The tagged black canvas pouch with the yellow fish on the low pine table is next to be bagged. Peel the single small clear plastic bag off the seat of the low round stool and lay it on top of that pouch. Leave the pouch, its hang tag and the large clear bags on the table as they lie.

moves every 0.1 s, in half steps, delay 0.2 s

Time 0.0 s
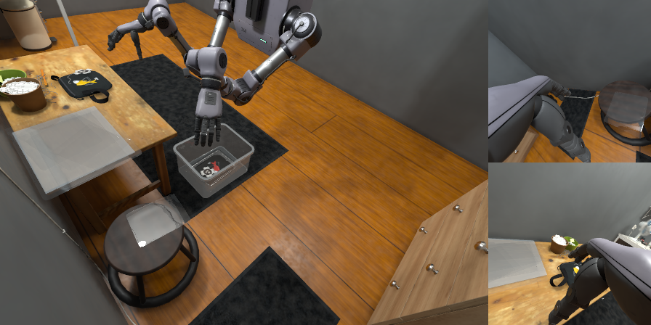C548 R392622496478595478402478502096t515488623i526605624m505606625r484606622l460602603e473645524 L481633400495600495497505600096t515512623i526395624m505394625r484394622l460398603e513641477

hold
B500502502
B502509507
B504518514
B505528521
B506537529
B507544535
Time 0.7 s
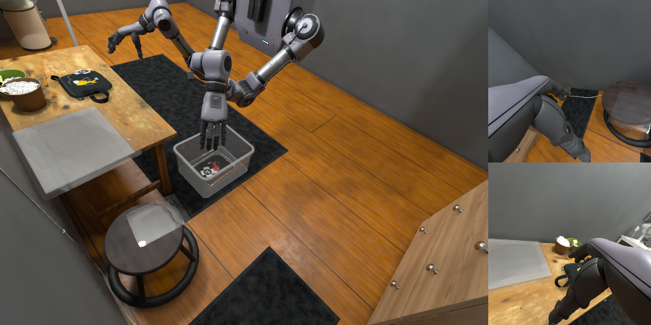C548 R397622485479595477402478498096t515488623i526605624m505606625r484606622l460602603e478645516 L490633392495600494494505600096t515512623i526395624m505394625r484394622l460398603e520641470

B508551540
B509557545
B510561548
B510565551
B510567552
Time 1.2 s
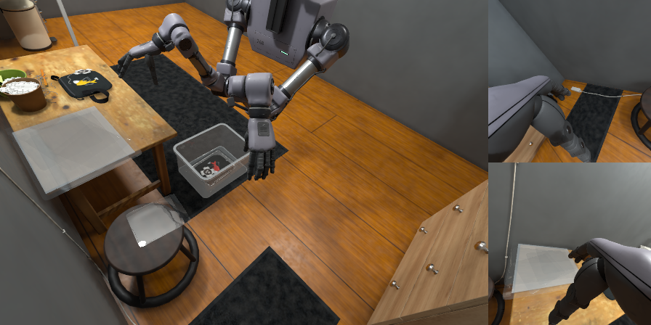C548 R425622441483595474404478483096t515488623i526605624m505606625r484606622l460602603e500645484 L531633363496600494478505597096t515512623i526395624m505394625r484394622l460398603e549641445

B510569554
B510569555
B510568554
B510564550
B509560547
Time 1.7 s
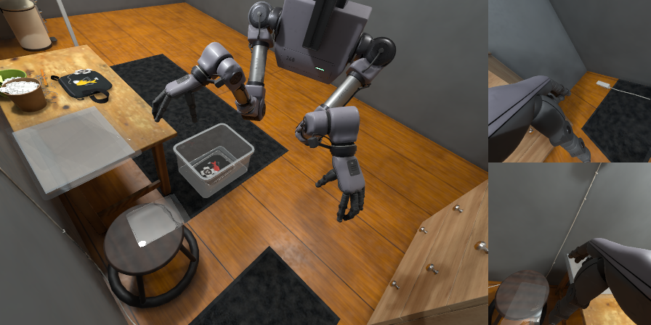C548 R466622395488595472409478466096t515488623i526605624m505606625r484606622l460602603e528645454 L585632338497600493461505592096t515512623i526395624m505394625r484394622l460398603e582641424

B509555544
B508550539
B507544534
B506536528
B505526521
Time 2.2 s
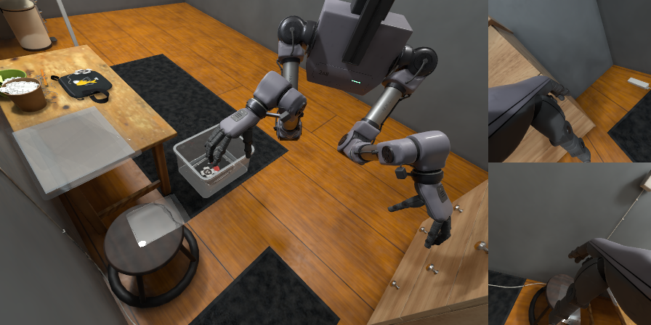C548 R510622361493595470415478451096t515488623i526605624m505606625r484606622l460602603e562645429 L637633324498600493446505584096t515512623i526395624m505394625r484394622l460398603e621641408

B503517514
B502508507
hold
hold
hold
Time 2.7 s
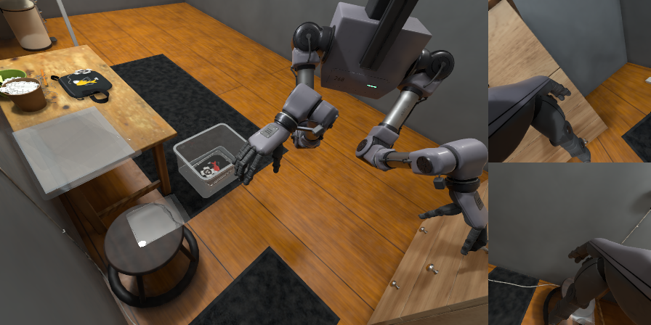C548 R527623351495595470418478446096t515488623i526605624m505606625r484606622l460602603e578645420 L655633322499600492441505581096t515512623i526395624m505394625r484394622l460398603e638641403

hold
hold
hold
hold
hold
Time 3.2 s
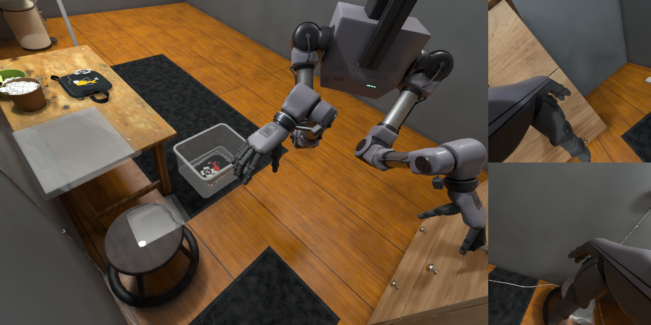C548 R526622351495595470418478446096t515488623i526605624m505606625r484606622l460602603e578645420 L655633322499600492442505581096t515512623i526395624m505394625r484394622l460398603e638641404

R500506500e500506500 L500506500e500506500
R500520500e500520500 L500520500e500520500
R500536500e500536500 L500536500e500536500
R500548500e501544504 L501548502e501544502
R500552500e502548508 L500552500e502546506
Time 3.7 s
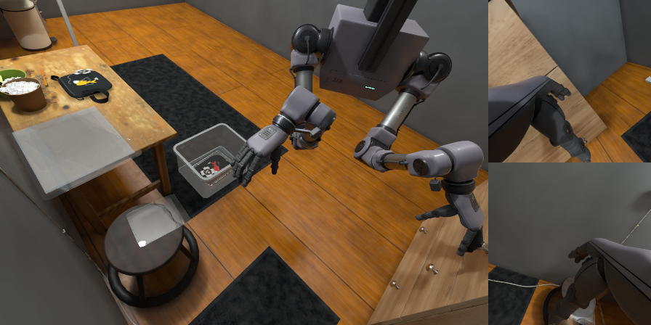C548 R526626351495595470418478446096t515488623i526605624m505606625r484606622l460602603e578647420 L655636322499600493442505581096t515512623i526395624m505394625r484394622l460398603e638643404

R501546502e502544506 L500546500e501544504
R500540500e500540500 L500540500e500540500
R500538500e499540498 L500538500e499540498
R500534500e499538496 L500534500e499538496
R500524500e497530490 L500524500e498532492
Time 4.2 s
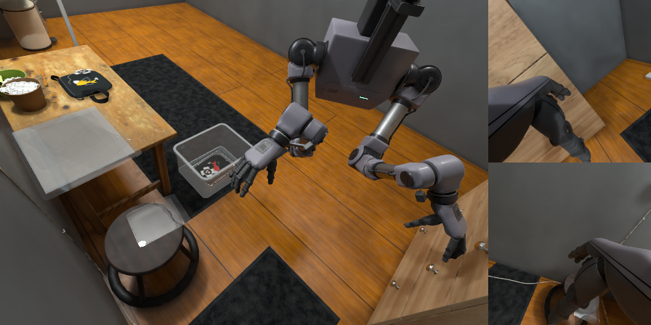C548 R526639351495595470418478446096t515488623i526605624m505606625r484606622l460602603e578661421 L655650322499600493442505581096t515512623i526395624m505394625r484394622l460398603e638657405

hold
hold
hold
hold
hold
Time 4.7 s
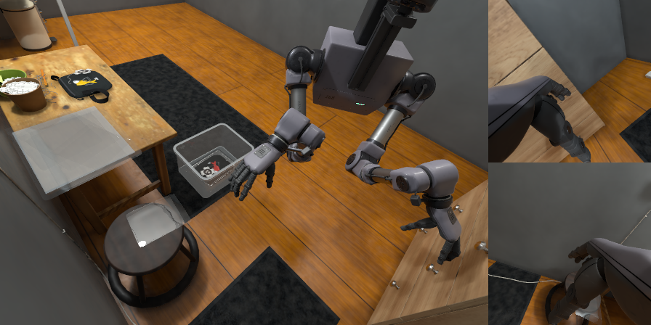C548 R526642351495595469418478447096t515488623i526605624m505606625r484606622l460602603e578664420 L655652322499600492442505581096t515512623i526395624m505394625r484394622l460398603e638661403

hold
Rm500487500r500495501
Rm500461491r502472499l503485506
Rm500444468r505441477l510454501
Ri500499500m500454454r504442451l513438477
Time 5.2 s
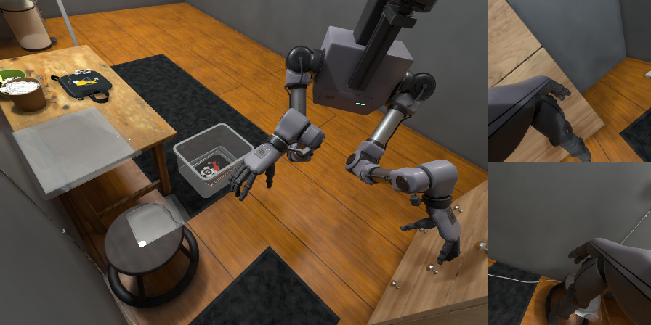C548 R526642351495595470418478446096t515488623i526605624m505598625r484603622l460602603e578664420 L655652322499600492442505581096t515512623i526395624m505394625r484394622l460398603e638661404

Rm500477460r502467452l509454453
Rr500492468
Ri500501500
Rm500500498r500500494l500500495
R496506501500502500500t500503501i499493501l500501496
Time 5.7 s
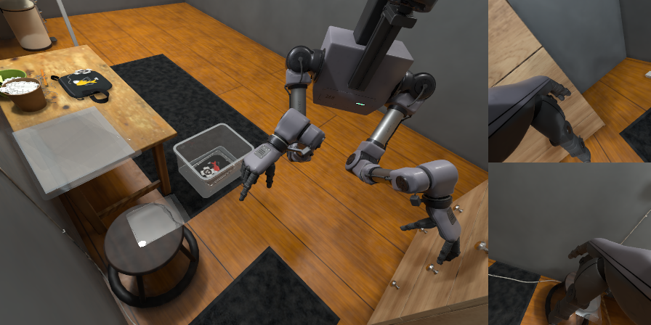C548 R526642351495595470418478446072t515488623i526604625m505544575r489540570l473536564e578665420 L655652322499600492442505581096t515512623i526395624m505394625r484394622l460398603e638661404

R487518506501506504500t500506501i499489501r500500499
R474536511500514508500t500509501i499488500
R459556517501522510500t500510501i499490500
R446572523500526515500t500510500i499491500
R441580526501528518500t500511500i499490500
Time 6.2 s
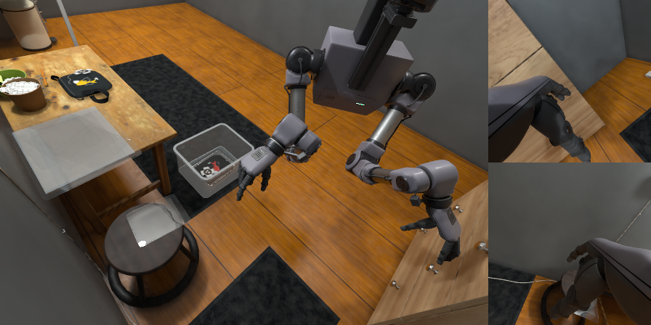C548 R521650353487595471415475455056t515497624i525591625m505544574r489540566l473538560e576669426 L655652322499600492442505581096t515512623i526395624m505394625r484394622l460398603e638661404

R437584529499528521500t500511500i499489500
R440582530496524524500t500511500i499489500
R440584532496522526500t500511500i500495500
R443584536497518528500t500509500i500495500
R443586536495514528500t500499500
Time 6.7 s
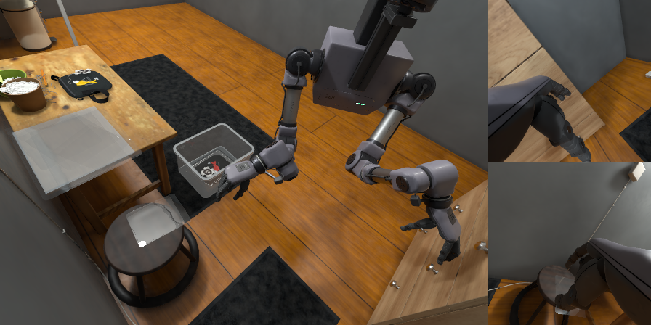C548 R505669360465590475413459474034t515512625i523577626m505544574r489540566l473538560e570678441 L655652322499600493442505581096t515512623i526395624m505394625r484394622l460398603e638661404

R446588537496508530500t500502499i499492499m500500498r500500498l500500499
R450586538495504528500t500499500i500499500m500499500r500500499l500500501
R452590539495500526500t500504500m500500501r500500501l500500501
R455594541496498526500t500503500i500499500m500500501r500500501l500500501
R459592540497494521500t500501500i500501500
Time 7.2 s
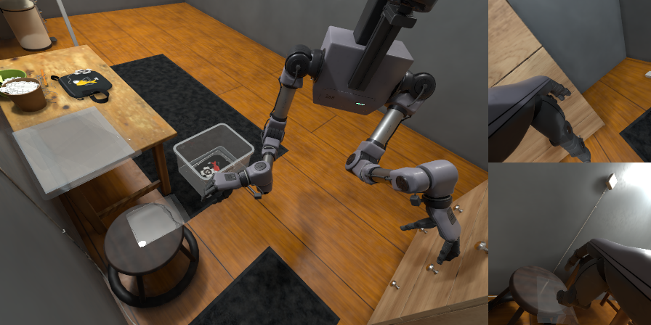C548 R490692370441577476425436484026t515517624i523571625m505543574r489540565l473538560e559683462 L655652322499600493442505581096t515512623i526395624m505394625r484394622l460398603e638661404

R462594543499492519500t500501500i500499500l500500499
R463594547500490515500t500501500i500502500
R468592550501490512500i500501500
R470588551502490508500
R476576543502490506500
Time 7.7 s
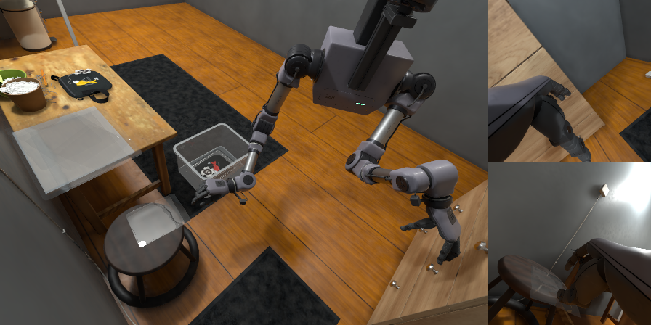C548 R478717382429564471439423480024t515519624i523572625m505544574r489540566l473538559e547682475 L655652322499600493442505581096t515512623i526395624m505394625r484394622l460398603e638661404

R483556531501492504500
R489536520502496501500
R494516508
hold
hold
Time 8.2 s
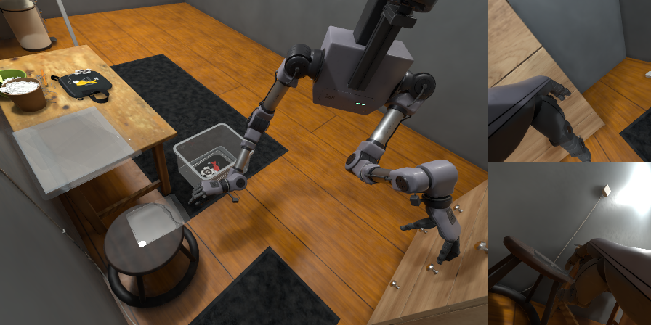C548 R473732391428561467444421474024t515520624i523573625m505544574r489540566l473538559e541681479 L655653322499600493442505581096t515512623i526395624m505394625r484394622l460398603e638661404

R491502496
R477504490t500502500i500499500
R462504483t500505500i500496500
R453504479
R453504477t500504500i500496500
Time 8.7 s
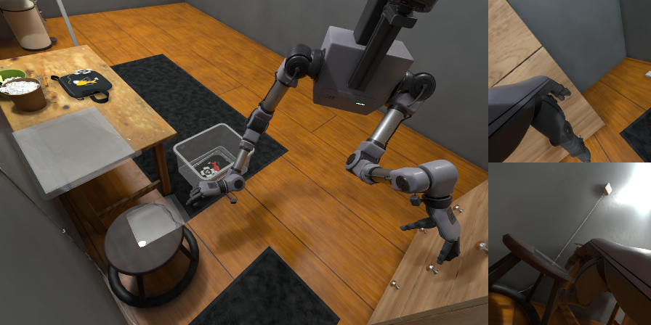C548 R470733389428562467444421474023t515521624i523572625m505544574r489540566l473538559e540680477 L655653322499600493442505581096t515512623i526395624m505394625r484394622l460398603e638661404

R458502480t500504500i500496500
R465502484t500501500i500498500
R474502488t500504499i500496499m500500499r500500499
R483500492t499500500i500499500m500500499r500500501
Rt499500500m500499500r500500501
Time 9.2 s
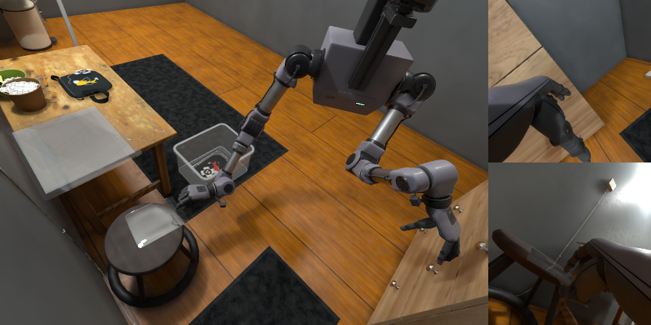C548 R459734384428562467444421474014t516526624i522566625m505544574r489540566l473538559e533678467 L655652322499600492442505581096t515512623i526395624m505394625r484394622l460398603e638661404

Rt500504499i500497499m500500499r500500499l500500499
Rt500501500i500500501m500500501r500500499l500500501
Rt500503500i500497500l500500501
Rt500502501i500498501m500500501r500500501
Rt500503501i500495500
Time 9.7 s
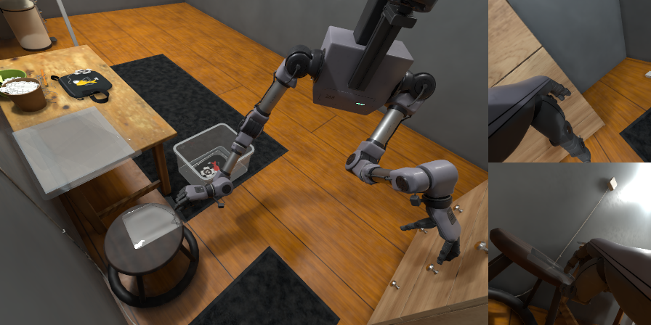C548 R457734383429562467444421474010t515529624i522564625m505543574r489540565l473538559e532677465 L655653322499600493442505581096t515512623i526395624m505394625r484394622l460398603e638661404

Rt500504500i500496500
Rt500505500i500495500
Rt500505500i500495500
Rt500504500i500495500
Rt500505500i500494500
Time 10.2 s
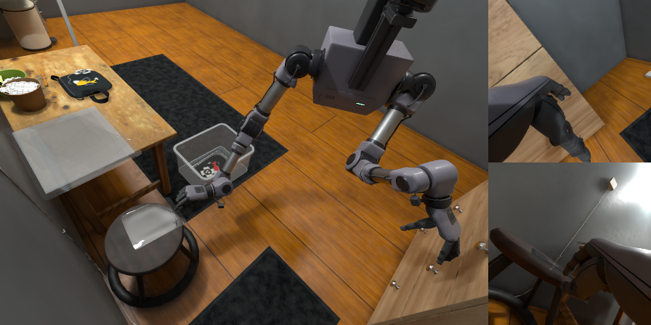C548 R457734383428562467444421474000t515535625i521557626m505543574r489540566l473538560e532677465 L655653322499600492442505581096t515512623i526395624m505394625r484394622l460398603e638661404

Rt500505500i500494500
R500498500t500505500i500494499
R495484497t500505500i500494498
R490468492t500507499
R482450486
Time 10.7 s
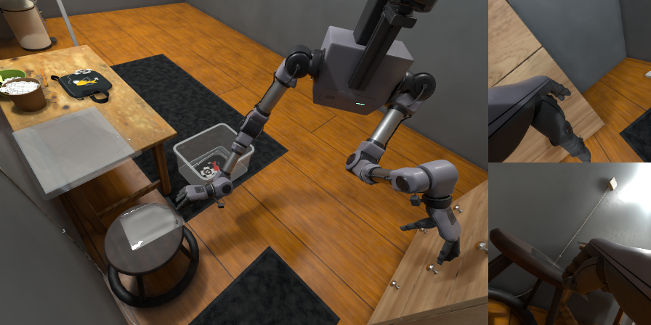C548 R457733383429562467444421474000t515540625i521550626m505543574r489540566l473538560e532677465 L655652322499600492442505581096t515512623i526395624m505394625r484394622l460398603e638661404

R477436483t501507498i500495498l500500499
R475432482t502511496i499490496m500500498r500500498l500500498
R475430482t501503499i500501501m500500497r500500497l500500497
R477430483m500500498r500500498l500500499
R477430485m500500501r500500501
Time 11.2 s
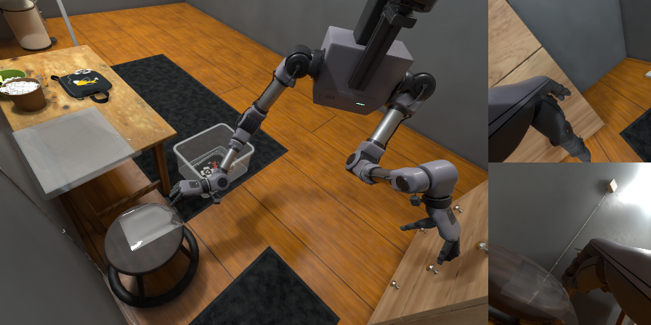C548 R451716379429562467444422474000t513540625i520548625m505543573r489540565l473538558e528676470 L655653322499600493442505581096t515512623i526395624m505394625r484394622l460398603e638661404

R479428485t502505499i500499500l500500501
R482428488t501504499l500500501
R487426489t501505498i500498499
R487424491t501505498i499496498m500500499r500500499
R490414492t502506498i500495498l500500499
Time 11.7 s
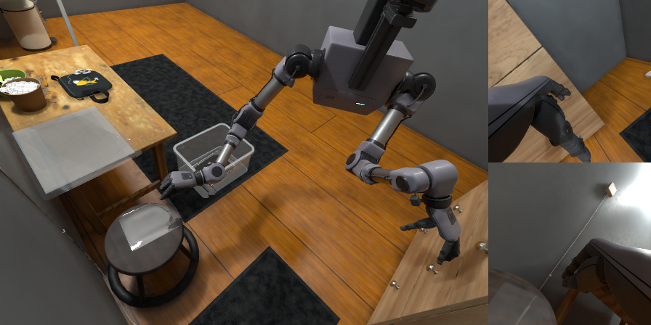C548 R447699375429562467444422474000t514541625i521551626m505543574r489540565l473538558e523674472 L655652322499600492442505581096t515512623i526395624m505394625r484394622l460398603e638661404

R493402496t502506498i500494498m500500497r500500497l500500498
R498394499m500500497
R502396501499500498500m500500497r500500497l500501498
R505394505m500500498r500501498l500501498
R508394506t501505498i499495498m500500498
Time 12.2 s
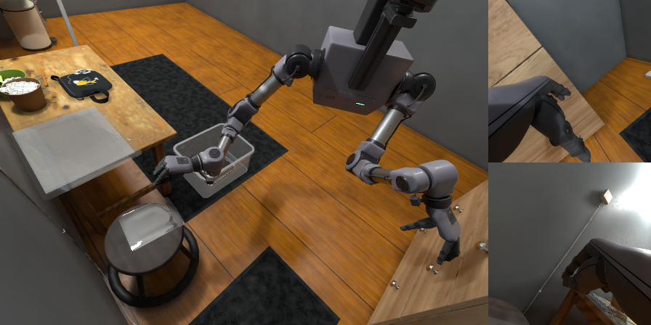C548 R445671374429563467443422474000t514542624i521551626m505543570r489540562l473538557e515668475 L655653322499600492442505581096t515512623i526395624m505394625r484394622l460398603e638661404

R507396504502502499500
R507394504
R505394505i500496499
R506394507500500500500
R506398507
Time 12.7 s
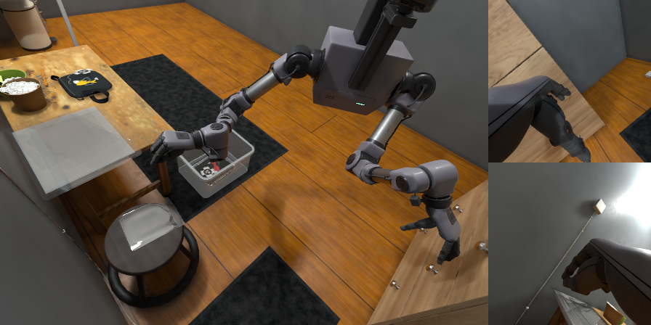C548 R447642376430563468442423474000t514542624i521551626m505543568r488541561l473539555e505660474 L655652322499600492442505581096t515512623i526395624m505394625r484394622l460398603e638661404

R505408505501500498500
R505428503t501504499
R504454501i500497499
R502476501
Rt501504499i500498499m500500501
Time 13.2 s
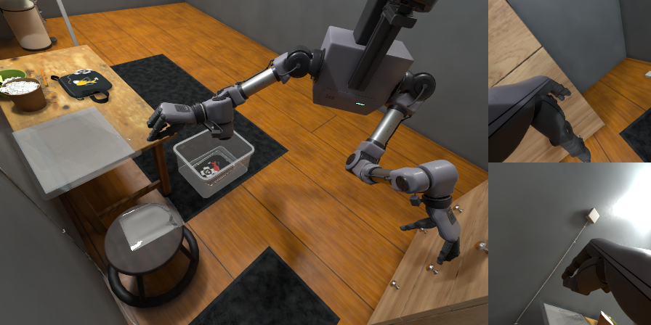C548 R448621377431565468441424473000t513541624i521550626m505543568r488541561l473539555e497651470 L655652322499600492442505581096t515512623i526395624m505394625r484394622l460398603e638661404

R500500500t501503499r500500501l500500501 L500500500
Rt501503499i500500499m500500502
Rt501501499i500503501m500500503r500499503l500499502
Rm500500503r500499503l500499503
Rt501503499i500501500m500500503
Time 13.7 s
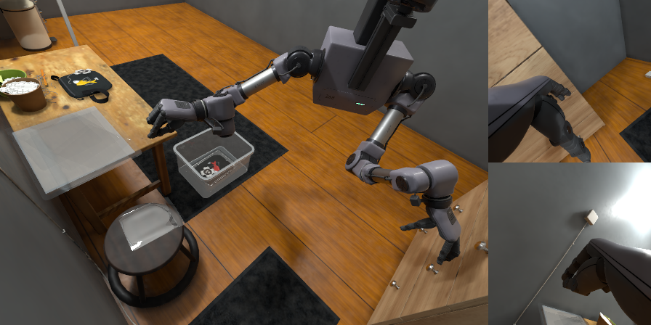C548 R448620377431564468441424473000t513540624i521549625m505543570r489541562l473538556e497651469 L655652322499600492442505581096t515512623i526395624m505394625r484394622l460398603e638661404

Rt502506498i500497498m500500501r500500501l500500501
R500504500t502507498i500496498m500500499r500500499l500500499
R502518501t501498500i501506502m500500499r500500499l500500499
R505536505t501482501i502524504m500500501r500500501l500500501
R510560508501500498500t501473500i503531502m500500503r500500502l500500502
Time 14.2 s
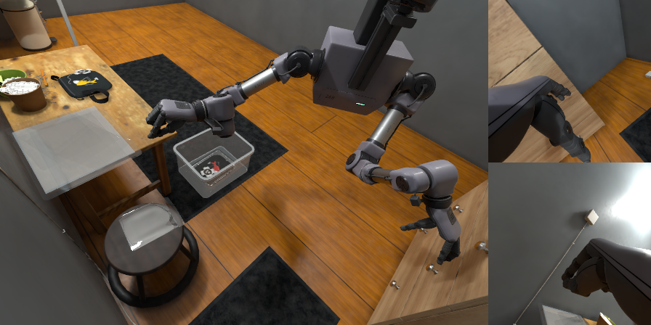C548 R448621377431564468441424473000t513540624i520548625m505543572r489540564l473538558e497651469 L655652322499600492442505581096t515512623i526395624m505394625r484394622l460398603e638661404

R513582509i502523500r500500502
R515594509501500498500i501514497m500500501
R517600508501500498500i500505498
R517600508501500496500
R515602510501500496500t501500500
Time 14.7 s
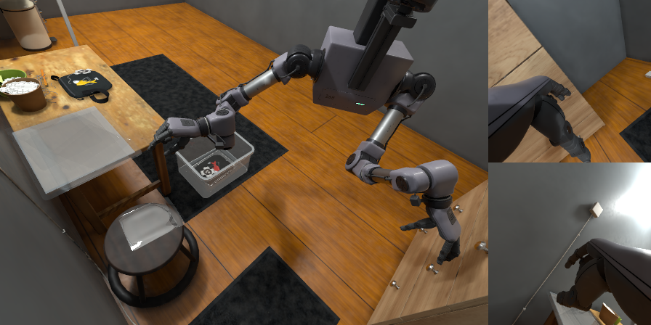C548 R452640379432566469440425472033t514514624i523579627m505543574r489540566l473538560e502657476 L655652322499600493442505581096t515512623i526395624m505394625r484394622l460398603e638661403

R515600510501500496500
R515602509t501501500i500499499
R515598509501500498500
R515598509503500495500
R515600510
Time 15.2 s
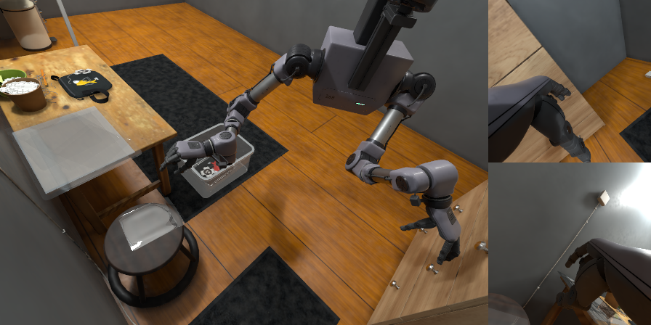C548 R456668382433568470438427472033t515514624i523579626m505543574r489540566l473538560e515668482 L655652322499600493442505581096t515512623i526395624m505394625r484394622l460398603e638661403

R515600510501500498500
R515598510501500496500
R515598509
R515598509501498498500
R515598509503498495500
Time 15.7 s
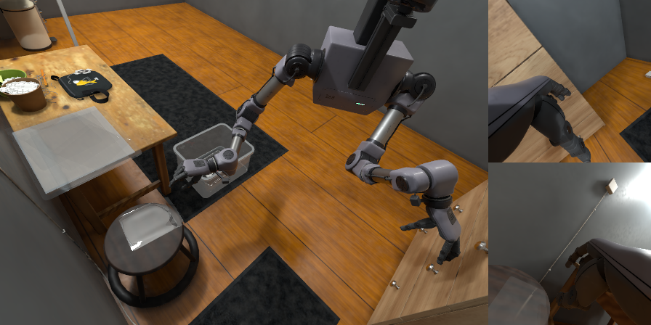C548 R460695384435571471435429471033t515514624i523578625m505543574r489540566l473538560e527674484 L655652322499600493442505581096t515512623i526395624m505394625r484394622l460398603e638661404

R515600510
R515600510501500496500
R515596509
R514586507501500496500
R510566506
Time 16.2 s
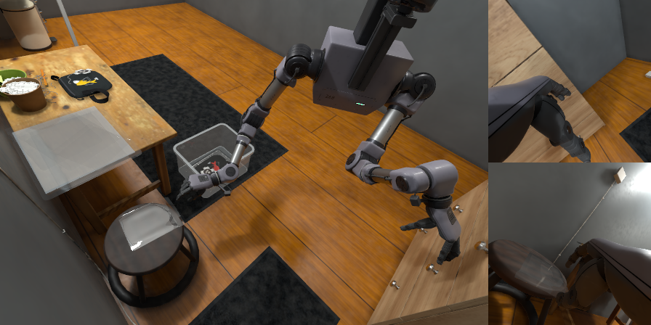C548 R465724387438573472434431470033t515514624i523578625m505543574r489540566l473538560e535679480 L655652322499600492442505581096t515512623i526395624m505394625r484394622l460398603e638661404

R507542504
R502520501
hold
hold
hold
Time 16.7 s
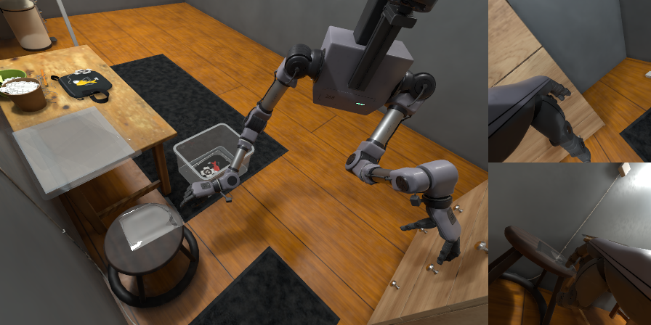C548 R466735388439574472433432470033t515514624i523578625m505543574r489540566l473538560e537679477 L655652322499600492442505581096t515512623i526395624m505394625r484394622l460398603e638661404

hold
R481500492
R462500481
R444498469
R439498464
R444500467
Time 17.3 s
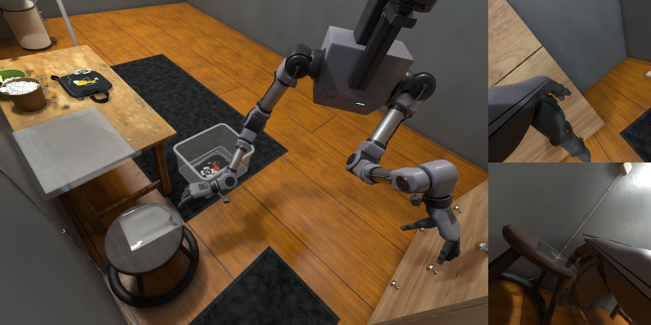C548 R463735386439574472433433470033t515514624i523578625m505543574r489540566l473538560e535679474 L655653322499600493442505581096t515512623i526395624m505394625r484394622l460398603e638661404

R454502475
R474508486
R490512494
R500512500
R505508503
